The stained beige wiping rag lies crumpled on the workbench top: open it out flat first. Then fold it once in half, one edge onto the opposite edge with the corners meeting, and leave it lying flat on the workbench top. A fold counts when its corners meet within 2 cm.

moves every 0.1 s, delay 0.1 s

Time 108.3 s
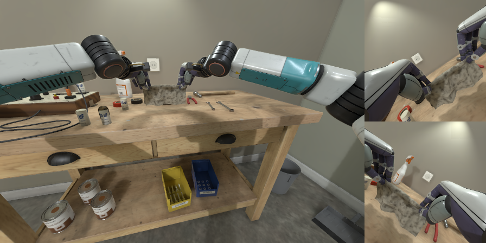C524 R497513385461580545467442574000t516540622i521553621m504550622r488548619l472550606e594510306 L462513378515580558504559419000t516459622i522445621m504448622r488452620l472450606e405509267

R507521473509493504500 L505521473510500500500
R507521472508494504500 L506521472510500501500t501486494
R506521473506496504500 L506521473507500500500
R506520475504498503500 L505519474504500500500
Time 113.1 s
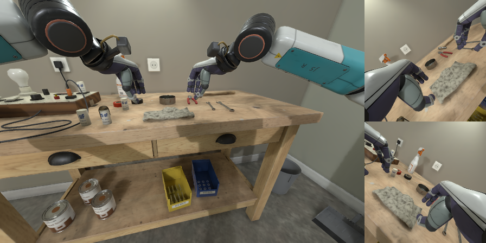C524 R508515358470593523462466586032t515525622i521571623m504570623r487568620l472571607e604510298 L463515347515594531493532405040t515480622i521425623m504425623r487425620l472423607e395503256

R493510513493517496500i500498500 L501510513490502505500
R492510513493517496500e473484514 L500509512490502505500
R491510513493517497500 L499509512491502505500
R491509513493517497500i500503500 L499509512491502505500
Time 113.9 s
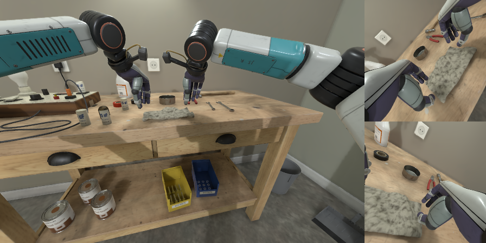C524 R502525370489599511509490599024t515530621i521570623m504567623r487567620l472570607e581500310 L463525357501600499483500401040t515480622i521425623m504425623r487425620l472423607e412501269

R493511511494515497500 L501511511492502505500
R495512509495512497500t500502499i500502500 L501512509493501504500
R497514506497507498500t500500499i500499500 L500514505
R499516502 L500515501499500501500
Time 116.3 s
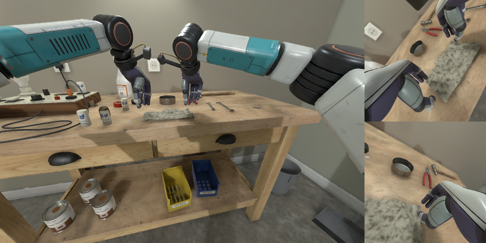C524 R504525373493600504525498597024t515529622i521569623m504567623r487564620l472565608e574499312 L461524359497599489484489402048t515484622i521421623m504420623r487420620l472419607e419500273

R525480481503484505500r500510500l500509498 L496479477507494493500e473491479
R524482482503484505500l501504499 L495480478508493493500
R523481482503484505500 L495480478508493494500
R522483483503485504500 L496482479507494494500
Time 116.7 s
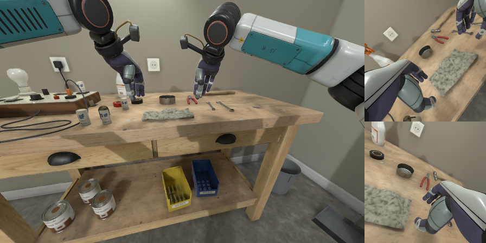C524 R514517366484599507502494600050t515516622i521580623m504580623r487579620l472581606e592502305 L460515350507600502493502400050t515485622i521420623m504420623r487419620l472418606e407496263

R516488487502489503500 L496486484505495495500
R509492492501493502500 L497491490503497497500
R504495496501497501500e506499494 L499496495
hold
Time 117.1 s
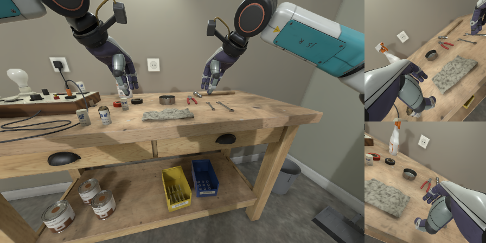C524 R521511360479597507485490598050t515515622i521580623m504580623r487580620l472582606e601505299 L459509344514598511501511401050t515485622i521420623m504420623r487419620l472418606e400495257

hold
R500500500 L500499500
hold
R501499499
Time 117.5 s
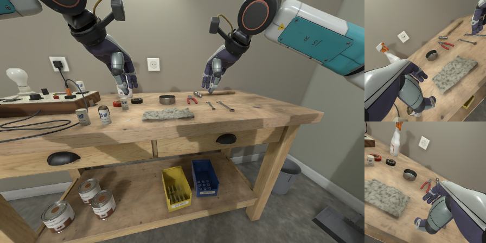C524 R522511360478597507485489598050t515515622i521580623m504580623r487580620l472582606e602504298 L458508343514598511501511401050t515485622i521420623m504420623r487419620l472418606e400495256

hold
L499500499
L499499499
hold
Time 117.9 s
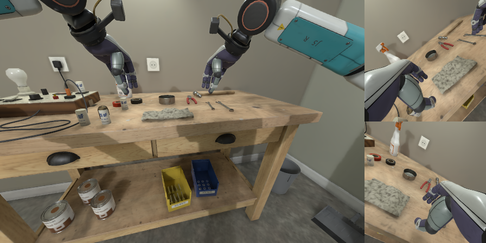C524 R521511360478597507485489598050t515515622i521580623m504580623r487580620l472582606e602504298 L458508343514598511501511401050t515485622i521420623m504420623r487419620l472418606e400495256

hold
hold
hold
hold
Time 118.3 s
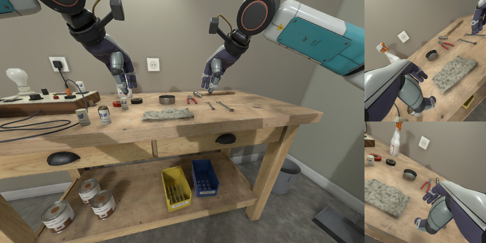C524 R521510360478597507485489598050t515515622i521580623m504580623r487580620l472582606e602504298 L458508343514598511501511401050t515485622i521420623m504420623r487419620l472418606e400495256

hold
hold
hold
hold
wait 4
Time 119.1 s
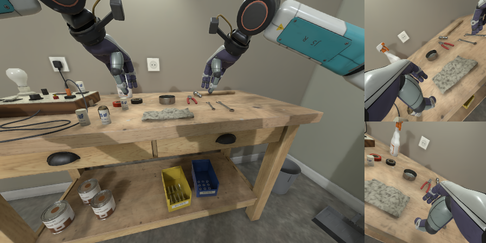C524 R521511360478597507485489598050t515515622i521580623m504580623r487580620l472582606e602504298 L458508343514598511501511401050t515485622i521420623m504420623r487419620l472418606e400495256

hold
L502500500500500500500
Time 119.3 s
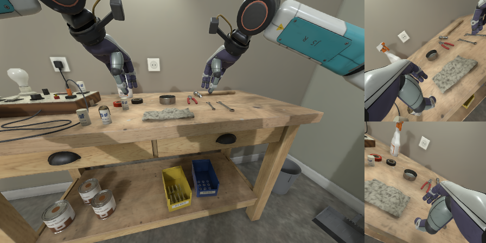C524 R521510360478597507485489598050t515515622i521580623m504580623r487580620l472582606e602504298 L458508343514598511501511401050t515485622i521420623m504420623r487419620l472418606e400495256

hold
R501499499
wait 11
R500499499 L500499498
R499499499
R498500500
done
